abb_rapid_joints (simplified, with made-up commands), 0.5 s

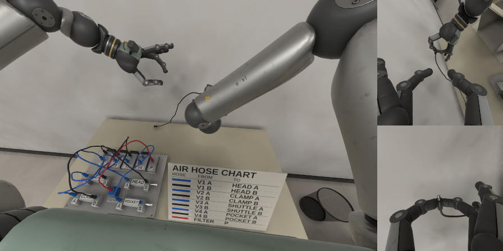R joints 124 -4 -130 117 -75 -55 51, 633 -13 1195, 96 6 -26, -27 24 -93, 5, tips 0 -13 129, 23 77 145, 0 10 131, -23 77 145. L joints 110 62 -85 105 -56 35 119, 564 156 1320, 21 -76 -61, -74 29 -61, 30, tips 0 25 145, 23 -103 129, 0 -23 146, -23 -103 129. Torso joints 831. Base. Head 6 49. Camera 133 10 1554, 65 6 -76, 10 -99 0
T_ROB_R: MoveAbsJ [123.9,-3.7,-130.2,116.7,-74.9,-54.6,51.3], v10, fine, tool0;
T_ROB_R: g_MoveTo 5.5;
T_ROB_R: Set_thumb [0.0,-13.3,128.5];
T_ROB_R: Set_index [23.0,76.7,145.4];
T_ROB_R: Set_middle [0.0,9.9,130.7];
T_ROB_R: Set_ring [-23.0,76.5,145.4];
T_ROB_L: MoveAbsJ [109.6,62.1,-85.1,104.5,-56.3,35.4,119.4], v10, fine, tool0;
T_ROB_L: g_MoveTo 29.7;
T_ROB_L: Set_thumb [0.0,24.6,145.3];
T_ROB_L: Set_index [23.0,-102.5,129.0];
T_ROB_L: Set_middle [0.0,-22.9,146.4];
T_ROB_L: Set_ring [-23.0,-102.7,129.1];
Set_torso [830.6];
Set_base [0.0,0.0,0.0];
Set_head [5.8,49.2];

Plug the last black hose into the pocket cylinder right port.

T_ROB_R: MoveAbsJ [123.9,-3.7,-130.3,116.7,-74.8,-54.7,51.2], v10, fine, tool0;
T_ROB_R: g_MoveTo 0.0;
T_ROB_R: Set_thumb [0.0,-6.3,124.5];
T_ROB_R: Set_index [23.0,76.8,145.8];
T_ROB_R: Set_middle [0.0,-2.1,123.7];
T_ROB_R: Set_ring [-23.0,76.9,145.7];
T_ROB_L: g_MoveTo 29.4;
T_ROB_L: Set_thumb [0.0,24.6,145.2];
T_ROB_L: Set_index [23.0,-101.9,129.2];
T_ROB_L: Set_middle [0.0,-22.6,146.4];
T_ROB_L: Set_ring [-23.0,-102.8,129.4];
Set_base [0.0,0.1,0.0];
Set_head [5.9,49.1];
